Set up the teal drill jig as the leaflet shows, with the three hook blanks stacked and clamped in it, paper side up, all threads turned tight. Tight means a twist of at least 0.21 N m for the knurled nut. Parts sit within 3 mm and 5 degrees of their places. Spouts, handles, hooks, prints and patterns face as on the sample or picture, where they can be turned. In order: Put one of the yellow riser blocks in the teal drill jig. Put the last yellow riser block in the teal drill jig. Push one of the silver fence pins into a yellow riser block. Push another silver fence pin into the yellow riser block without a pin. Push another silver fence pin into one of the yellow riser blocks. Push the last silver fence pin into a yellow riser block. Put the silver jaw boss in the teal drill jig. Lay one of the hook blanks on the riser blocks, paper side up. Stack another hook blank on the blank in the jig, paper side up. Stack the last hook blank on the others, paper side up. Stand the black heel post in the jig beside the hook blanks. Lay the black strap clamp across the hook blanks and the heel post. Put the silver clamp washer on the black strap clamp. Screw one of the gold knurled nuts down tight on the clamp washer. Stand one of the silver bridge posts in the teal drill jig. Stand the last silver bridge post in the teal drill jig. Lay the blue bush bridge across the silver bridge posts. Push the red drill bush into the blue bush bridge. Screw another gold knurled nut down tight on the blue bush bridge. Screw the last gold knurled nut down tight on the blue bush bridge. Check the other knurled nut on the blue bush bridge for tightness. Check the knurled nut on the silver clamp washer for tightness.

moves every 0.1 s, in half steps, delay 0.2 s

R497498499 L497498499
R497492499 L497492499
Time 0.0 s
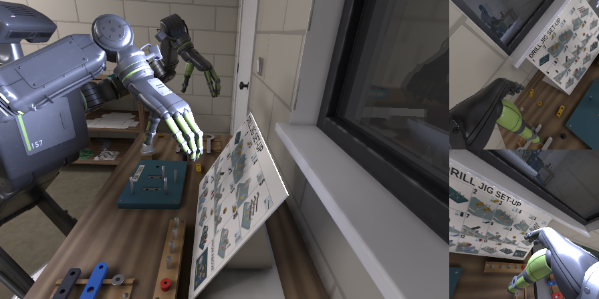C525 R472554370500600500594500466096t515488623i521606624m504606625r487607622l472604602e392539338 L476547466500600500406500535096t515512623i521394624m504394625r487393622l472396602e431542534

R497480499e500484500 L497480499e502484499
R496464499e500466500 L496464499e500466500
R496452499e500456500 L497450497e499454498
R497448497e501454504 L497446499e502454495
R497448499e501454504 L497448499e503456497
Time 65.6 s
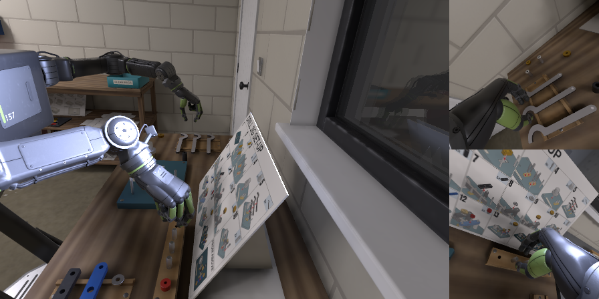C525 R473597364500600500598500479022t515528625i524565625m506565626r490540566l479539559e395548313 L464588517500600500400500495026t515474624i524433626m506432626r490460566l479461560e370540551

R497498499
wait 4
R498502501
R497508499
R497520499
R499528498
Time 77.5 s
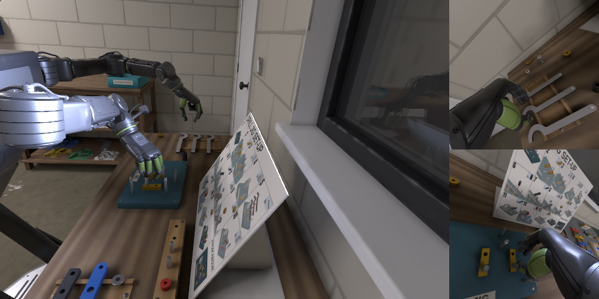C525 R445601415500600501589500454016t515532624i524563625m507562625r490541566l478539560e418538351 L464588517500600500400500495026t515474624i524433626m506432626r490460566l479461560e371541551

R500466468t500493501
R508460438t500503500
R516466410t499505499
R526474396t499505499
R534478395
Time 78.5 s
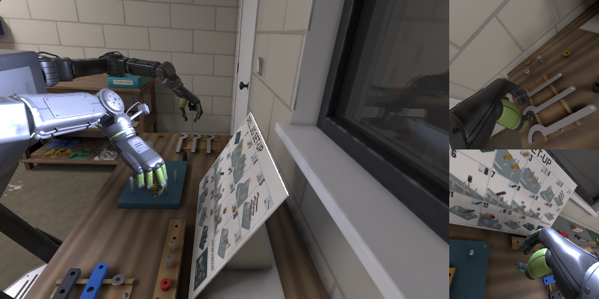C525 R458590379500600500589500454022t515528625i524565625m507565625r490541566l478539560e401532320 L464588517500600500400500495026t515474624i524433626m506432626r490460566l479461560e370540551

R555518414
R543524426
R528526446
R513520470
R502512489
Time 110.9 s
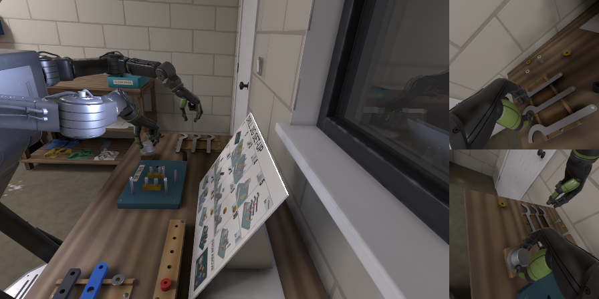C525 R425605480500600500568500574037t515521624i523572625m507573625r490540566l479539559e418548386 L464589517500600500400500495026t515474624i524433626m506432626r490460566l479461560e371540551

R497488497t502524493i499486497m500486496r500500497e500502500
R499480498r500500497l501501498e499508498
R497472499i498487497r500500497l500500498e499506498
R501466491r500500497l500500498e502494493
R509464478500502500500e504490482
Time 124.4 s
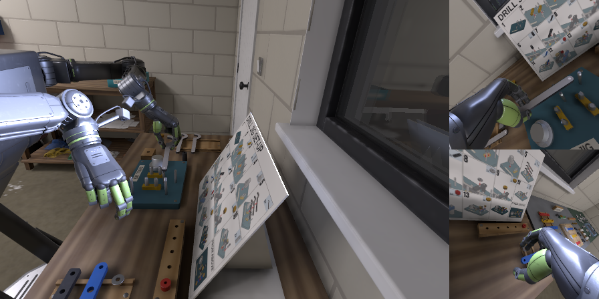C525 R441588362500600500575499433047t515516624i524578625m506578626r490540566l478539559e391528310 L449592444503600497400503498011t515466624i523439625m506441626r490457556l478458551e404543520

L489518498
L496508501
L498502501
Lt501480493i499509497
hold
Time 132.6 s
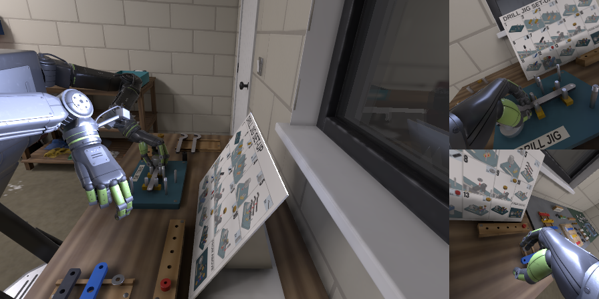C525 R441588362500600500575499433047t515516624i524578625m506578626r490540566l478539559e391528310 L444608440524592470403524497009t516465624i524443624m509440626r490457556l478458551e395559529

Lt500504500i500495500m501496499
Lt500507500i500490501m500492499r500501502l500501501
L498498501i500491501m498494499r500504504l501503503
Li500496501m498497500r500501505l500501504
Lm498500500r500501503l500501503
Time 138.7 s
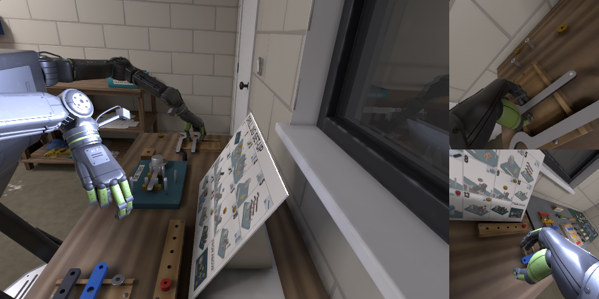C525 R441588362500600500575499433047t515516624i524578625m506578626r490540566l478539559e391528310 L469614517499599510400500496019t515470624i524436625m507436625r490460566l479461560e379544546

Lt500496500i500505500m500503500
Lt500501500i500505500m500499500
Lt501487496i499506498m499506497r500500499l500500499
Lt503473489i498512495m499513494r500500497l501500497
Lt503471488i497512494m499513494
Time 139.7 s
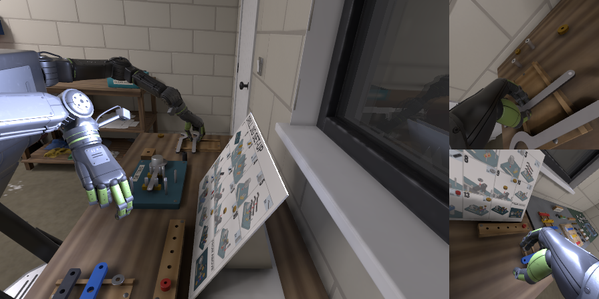C525 R441588362500600500575499433047t515516624i524578625m506578626r490540566l478539559e391528310 L469613517500599510400500496011t515466624i524440625m506440625r490460561l479461555e378544547

L497470499t503472488i498515494m500513494r500499497l500499498
L497476499t503469486i497517493m500514493
Lt504467483i497519492m499516492l500499498
Lt504467484i497518492r499499499l500499499
Ll500499499
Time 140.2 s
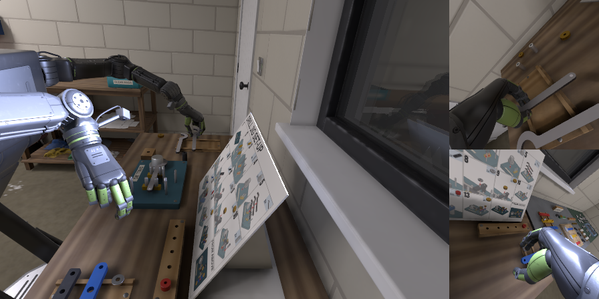C525 R441588362500600500575499433047t515516624i524578625m506578626r490540566l478539559e391528310 L469607517500599510400500496010t516465624i523440625m507440625r490459557l479460552e378542547

Lt503468484r500499499l500499499
Lt503469485i497517493m499515493r500499499
hold
hold
Lt503470486m500514493r500499500
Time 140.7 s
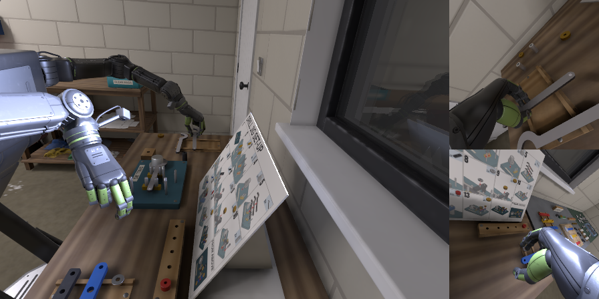C525 R441588362500600500575499433047t515516624i524578625m506578626r490540566l478539559e391528310 L469607517500599510400500496010t515465624i524440625m506440625r490458556l478458551e378542547

hold
hold
L499488496
L499478490
L497466472t503471487i497516494e511484494
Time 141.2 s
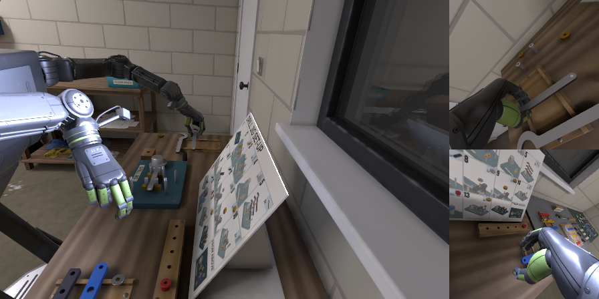C525 R441588362500600500575499433047t515516624i524578625m506578626r490540566l478539559e391528310 L469607517500599510400500496010t515465624i524440625m507440625r490457556l478458551e378542547

L493458449e517482488
L491454425e524480483
L486458410t503472487i497516493m498513494e534486476
L482460405497500499500e535486473
L480464403t503472488e537488471
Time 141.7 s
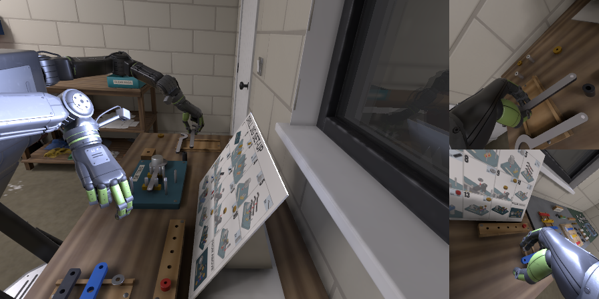C525 R441589362500600500575499433047t515516624i524578625m506578626r490540566l478539559e391528310 L467598504500599510400500496010t515465624i524440626m507440625r490457556l478458551e380539545

L476470405497502499500e536484469
L470474405496502499500
L463476405496502499500
L460482406496504499500t503471487
L458490407493504498500
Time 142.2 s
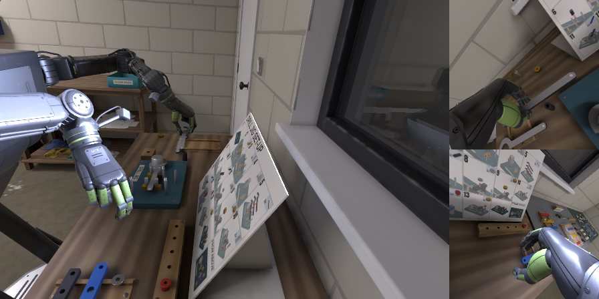C525 R441589362500600500575499433047t515516624i524578625m506578626r490540566l478539559e391528310 L461591479501600508400501497010t515466624i524440625m506440625r490457556l478458551e389535538

L456498407e536496458
L456504409496502499500e540500450
L458512409496504499500e541508446
L466520419496502499500e537514447
L473528433496502499500e530518452
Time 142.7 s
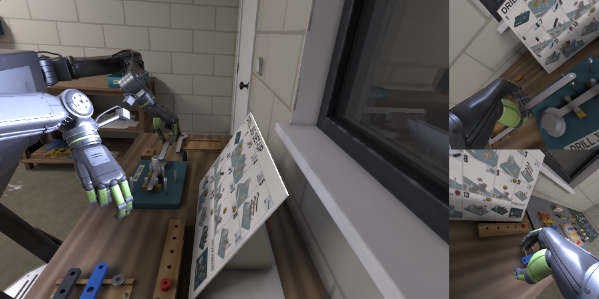C525 R441588362501600500575499433047t515516624i524578625m506578626r490540566l478539559e391528310 L449591451502600503400502500010t515466624i524440625m506440625r490457556l478458551e401535524

L483526455e520516466
L490522476
L495514491
L496508499
L496502501
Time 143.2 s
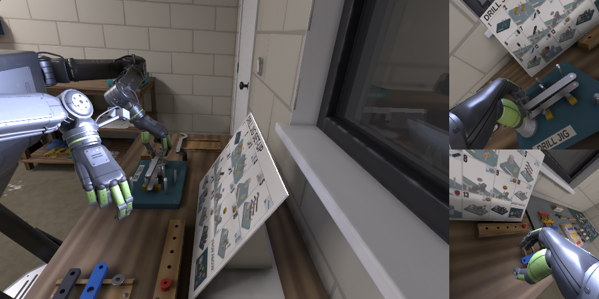C525 R441588362500600500575499433047t515516624i524578625m506578626r490540566l478539559e391528310 L445597439503600502400503500010t515466624i524440625m506440625r490457556l478458551e406538515

hold
hold
hold
L499496503
L499496504
hold
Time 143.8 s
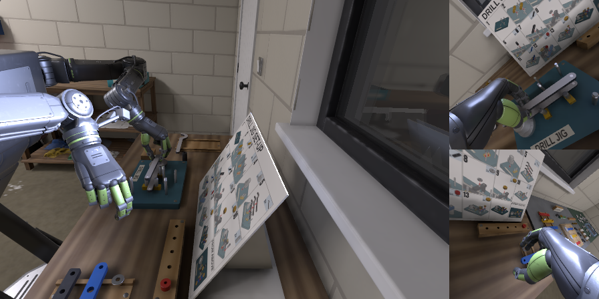C525 R441588362500600500575499433047t515516624i524578625m506578626r490540566l478539559e391528310 L445599439503600502400503501010t515466624i524440625m506440625r490457556l478458551e407539515

L497496503
hold
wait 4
L497500499500498500500
L497502499
L497504499501498502500t504471487i497517493m499514494
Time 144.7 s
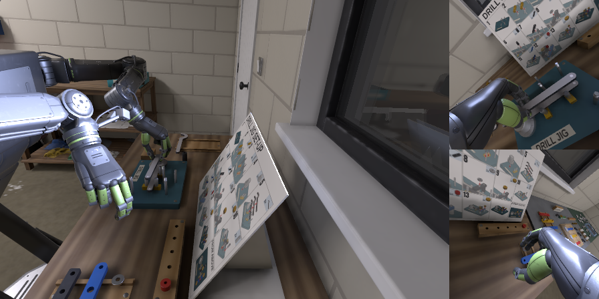C525 R441589362500600500575499433047t515516624i524578625m506578626r490540566l478539559e391528310 L445598440503600502400503501010t515466624i524440625m506440625r490457556l478458551e406539515

L498504501501496502500
L496506501
L496504501
L498504501
L498504501
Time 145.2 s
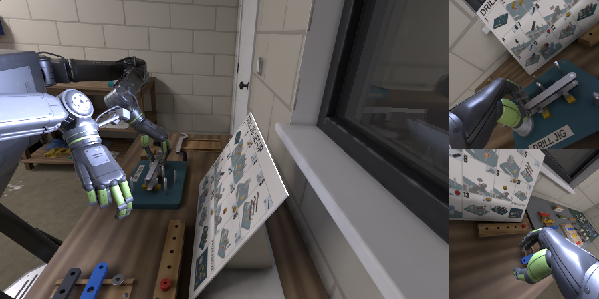C525 R441589362500600500575499433047t515516624i524578625m506578626r490540566l478539559e391528310 L444600439501600502400501498010t515466624i525441625m506440625r490457556l478458551e407540514

L499504503
L497502503
L497502503t504472487i496516493m500513493
hold
L498498501
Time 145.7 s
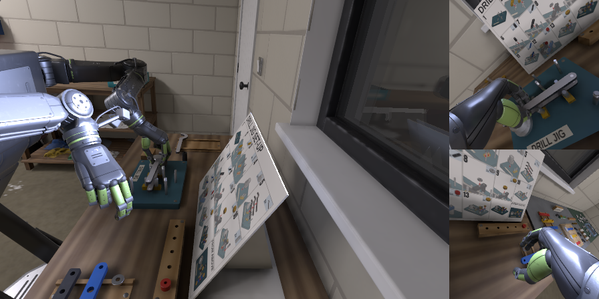C525 R441589362500600500575499433047t515516624i524578625m506578626r490540566l478539559e391528310 L444602439501600502400501498010t515466624i525441625m506440625r490457556l478458551e407542514

L498498501
Lt504470486m498513494
hold
Li496517493
L498502501
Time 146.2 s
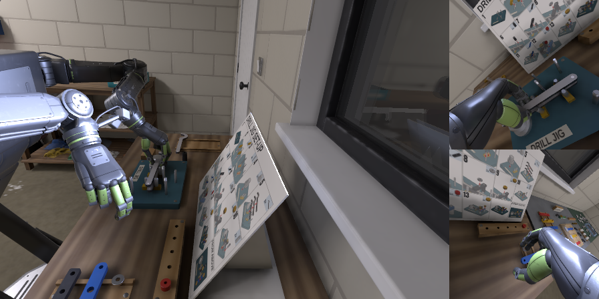C525 R441589362500600500575499433047t515516624i524578625m506578626r490540566l478539559e391528310 L444603439501600502400501498010t516466624i524441625m508441624r490457556l478458551e407542513

L498508501
L498514501
L498514501t505469485i498518492m498514493
L496510501
L497504503
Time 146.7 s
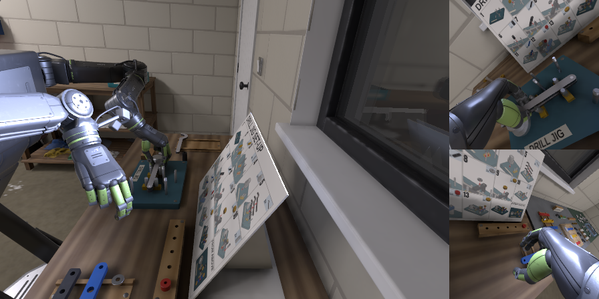C525 R441588362500600500575499433047t515516624i524578625m506578626r490540566l478539559e391528310 L444605439501600502400501498010t515466624i522440625m507441624r490457556l478458551e407543513

L499500503t505468485
Lm499515493
hold
hold
L499500503t503483494i500509497m500508497
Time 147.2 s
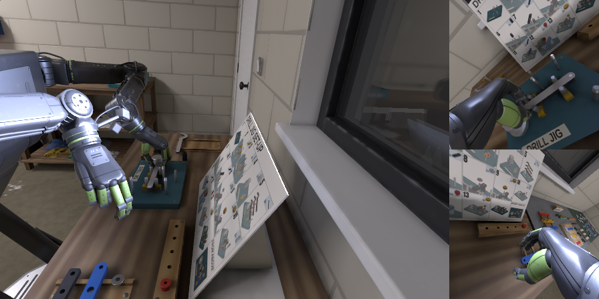C525 R441589362500600500575499433047t515516624i524578625m506578626r490540566l478539559e391528310 L444607439502600502400502498010t515466624i522441625m505441624r490457556l478458551e407545513

Lt501500500i501500500m501500500
L497498503t500502500i500498500m500498500
Lt500503500i499496500m500496500
Lt500506500i499493500m500493500r500501502l500501501
L498498501t500506500i501494500m501493500r500500504l501502505
Lt500504500i501497500m501497500r500501504l500501504
Lt500501500i501500500r500503504l501502504
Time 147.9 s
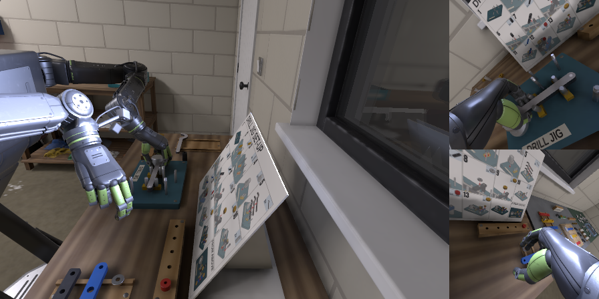C525 R441589362500600500575500433047t515516624i524578625m506578626r490540566l478539559e391528310 L444607439501600502400501498020t515471624i522436625m505436625r490457556l478459551e407545513

Li501500500r500502504l501501504
Lr500501505l501500504
hold
hold
L498494501l500500501
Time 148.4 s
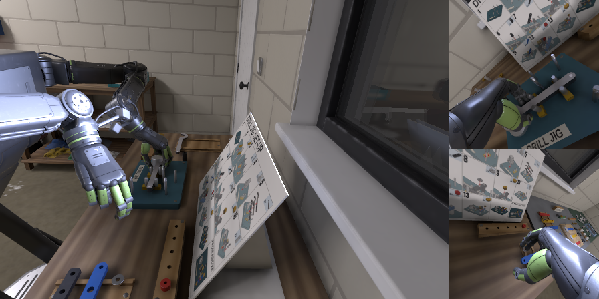C525 R441588362500600500575499433047t515516624i524578625m506578626r490540566l478539559e391528310 L444607439501600502400501498026t515474624i524433625m506433625r490460565l479461559e407545513

L499484503
L497470503e500480500
L498456507e499470504
L501454527e488472521
L505466564503498501500e472478549
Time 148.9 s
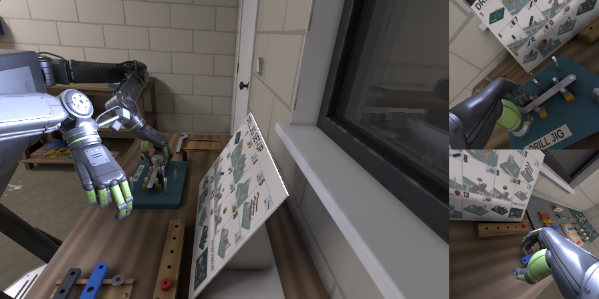C525 R441588362500600500575499433047t515516624i524578625m506578626r490540566l478539559e391528310 L444603439501600502400502498026t515474624i524433625m506433625r490460566l479461560e407541514

L510478592e457486572
L513486606503498501500e447490579
L514492609504498501500e444492572
L516502609507498502500e442498566
Re501498502 L516506609507500502500e442502560
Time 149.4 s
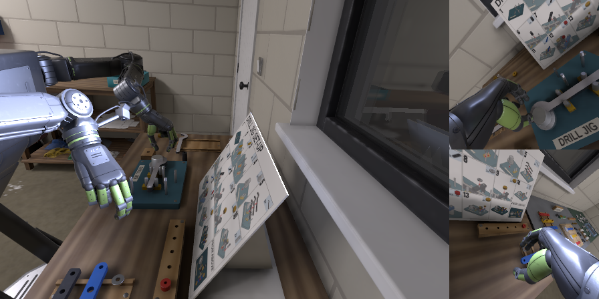C525 R441588362501600500575499433047t515516624i524578625m506578626r490540566l478539559e391528310 L447596457501600504400501497026t515474624i524433625m506433625r490460566l479461560e399537528

L511510608506500500500e440504554
L509510607504498499500
L506520610503498501500
L505518608503498501500
L503520607
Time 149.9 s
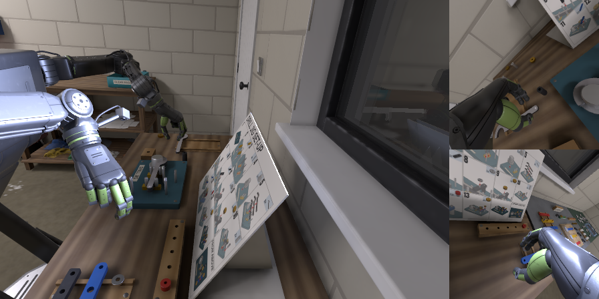C525 R441588362500600500575499433047t515516624i524578625m506578626r490540566l478539559e391528310 L451599489500600509400500496026t515474624i524433625m506433625r490460566l479461560e379538546

L501522595502500499500
L498522575
L498520551e479502512
L498514526e493498504
L498506507
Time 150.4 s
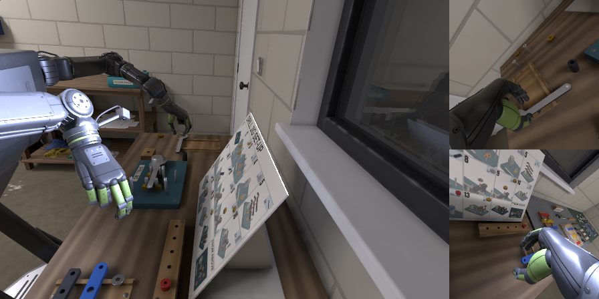C525 R441588363500600500575499433047t515516624i524578625m506578626r490540566l478539559e391528310 L452605514499599510400500495026t515474624i524433625m506433625r490460566l479461560e366540553

L498502501
hold
hold
hold
hold
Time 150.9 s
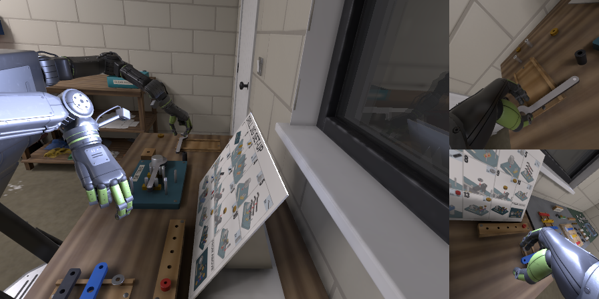C525 R441588362500600500575499433047t515516624i524578625m506578626r490540566l478539559e391528310 L452607516499599510400500495026t515474624i524433625m506433625r490460566l479461560e366540553

hold
L499498496
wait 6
L499504498
L499514498
L498524501
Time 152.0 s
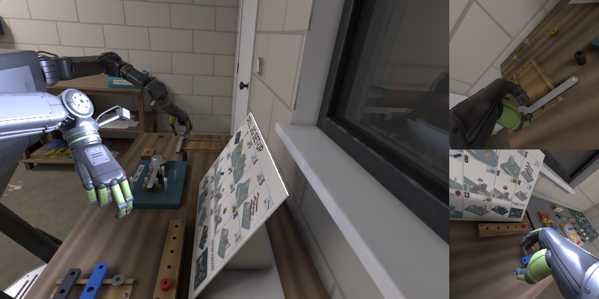C525 R441588362500600500575499433047t515516624i524578625m506578626r490540566l478539559e391528310 L452607516499599510400500495026t515474624i524433625m506433625r490460566l479461560e367541553

L498530501
L497524499500502500500
L499512498
hold
hold
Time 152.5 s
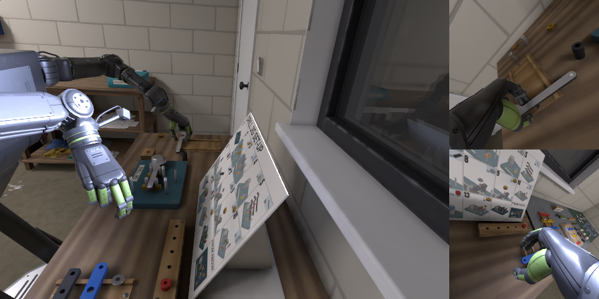C525 R441588362500600500575499433047t515516624i524578625m506578626r490540566l478539559e391528310 L453613516499599510400500496026t515474624i524433625m506433625r490460566l479461560e367543552

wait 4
L498496501t500496500i500504500m500504500
L498496501502498499500
Lt500496500i500504500m500504500
Lt500496500i500504500m500504500
Li500504500m500499500
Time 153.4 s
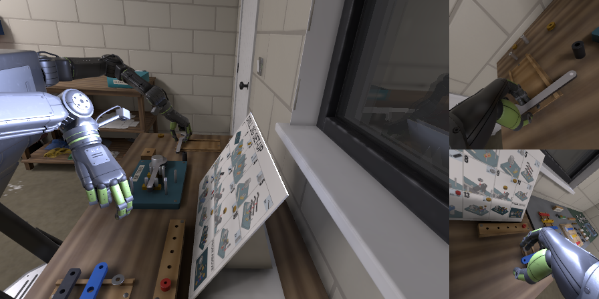C525 R441588362500600500575499433047t515516624i524578625m506578626r490540566l478539559e391528310 L453614516499599511400500495021t515471624i524436625m506436625r490460566l479461560e368543552

Lt500497500i500505500
Lt500501500i500501500m500499500
Lt501487496i499506498m500507498r500500499l500500499
Lt503473489i498512495m499514495r500500497l500500497
L497496499t505465483i497517492m499517492
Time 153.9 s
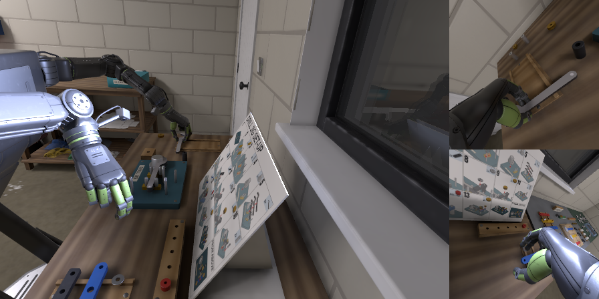C525 R441588362500600500575499433047t515516624i524578625m506578626r490540566l478539559e391528310 L453614516500599511400500495016t515469624i524440626m506437625r490460566l479461560e368543552

L497488499m499515493r500500497l501499497
L499480498i497518493m499516493r500500497
L500468494l501499498
L498458482i496519492r500500497l500500498
L498446456
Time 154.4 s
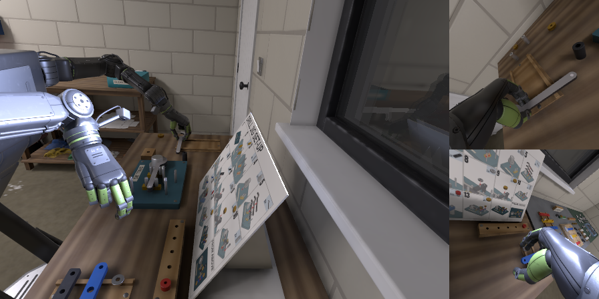C525 R441588362500600500575499433047t515516624i524578625m506578626r490540566l478539559e391528310 L453612516499599511400500495010t515465623i524440625m507440624r490460562l479460556e367542552

L499442429t504468485i495518492r500499497l500500498
L497446410497500499500e545478476
L496452402e552480472
L493458399497500499500t504469485m498514492r499499499l500499498e556484466
L491462398e559482461
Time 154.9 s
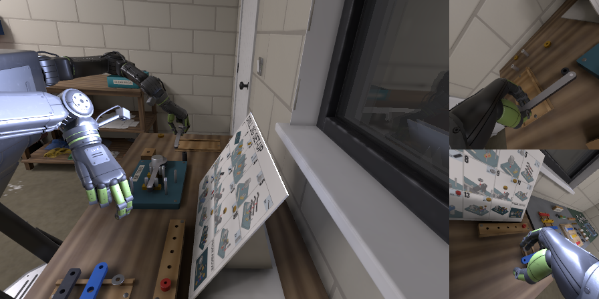C525 R441588362500600500575499433047t515516624i524578625m506578626r490540566l478539559e391527310 L452599500500599510400501495010t515465623i523440625m507440625r490459558l479460553e376537548

L489466398496502499500e557482457
L484470398495502498500t504468485m499514493r500499499e557486451
L482476398493502498500e556490447
L480486397493502498500e557498443
L482498396493502498500e557502436
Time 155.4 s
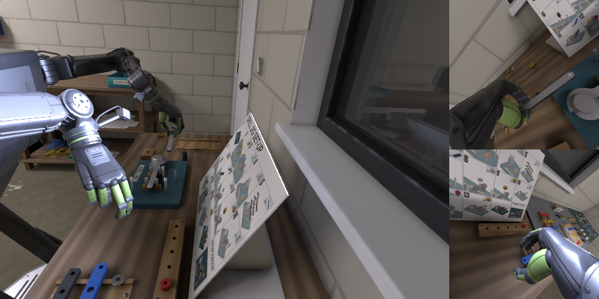C525 R441588362500600500575499433047t515516624i524578625m506578626r490540566l478539559e391528310 L450591475501600508400502496010t515465623i522440625m506441624r490458557l478459551e388534539

L482510398493502498500e555504426
L484520408495500498500
L486524422497500497500
L490526446
L494526470
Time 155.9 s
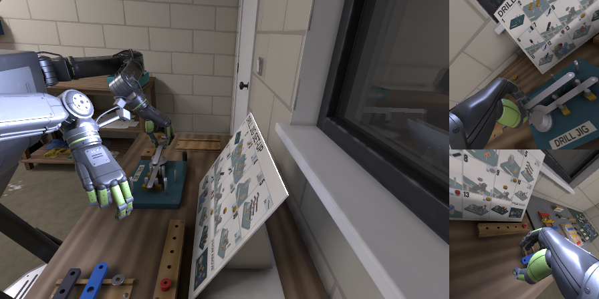C525 R441589362500600500575499433047t515516624i524578625m506578626r490540566l478539559e391528310 L445593445503600502400503497010t515465623i522440625m507441624r490457556l478459551e405536518

L496518489
L497508499
hold
L497498503
hold
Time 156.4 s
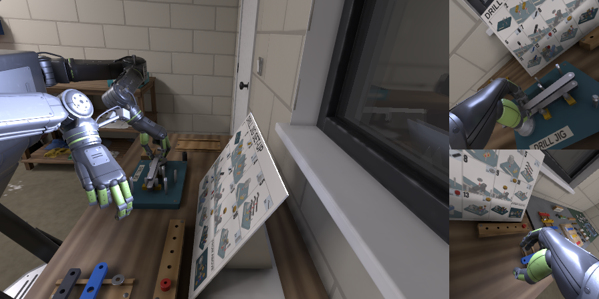C525 R441589362500600500575499433047t515516624i524578625m506578626r490540566l478539559e391528310 L444598439503600502400504497010t515465623i522440625m507441624r490457556l478459551e407539514

hold
L498496501
hold
hold
L497496503
hold
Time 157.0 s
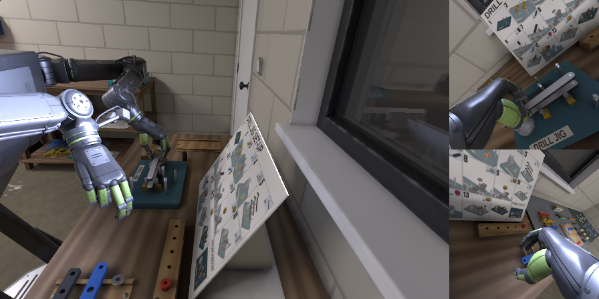C525 R441589362500600500575500433047t515516624i524578625m506578626r490540566l478539559e391528310 L444598439503600502400503497010t515465623i522440625m507441624r490457556l478459551e407539514

L499496503
hold
Lt503468484
hold
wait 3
L499500503498502501500
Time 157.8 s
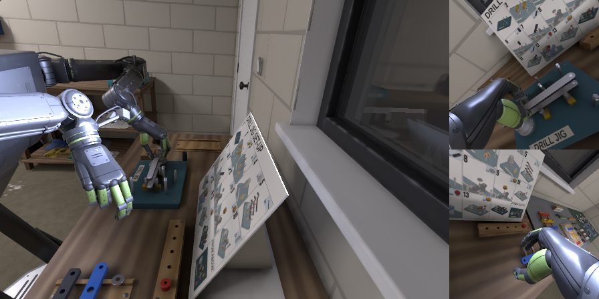C525 R441589362500600500575499433047t515516624i524578625m506578626r490540566l478539559e391528310 L444598439503600502400504497010t515465623i522440625m507440624r490457556l478459551e407539514

L499502503
L499506503499504503500
L499506503498506505500
L499506503
L498504501498502501500
L496504501
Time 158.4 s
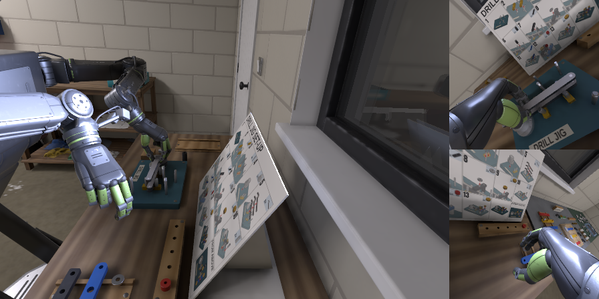C525 R441589362500600500575499433047t515516624i524578625m506578626r490540566l478539559e391528310 L444600439501600500400501501010t515465623i522440625m507440624r490457556l478459551e406540515

L496504501
L498504501
L498502501
L498502501
hold
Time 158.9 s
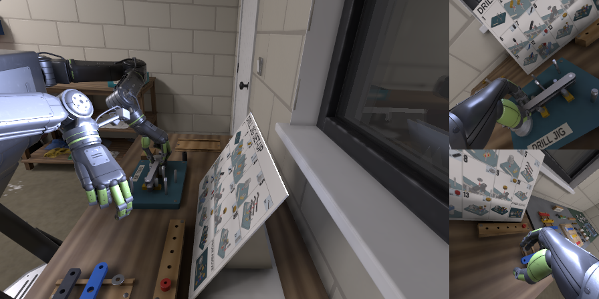C525 R441588362500600500575499433047t515516624i524578625m506578626r490540566l478539559e391528310 L444602439501600500400501501010t515465623i522440625m507440624r490457556l478459551e406541515

hold
hold
L497504503
L497508503e500500500
L496508501
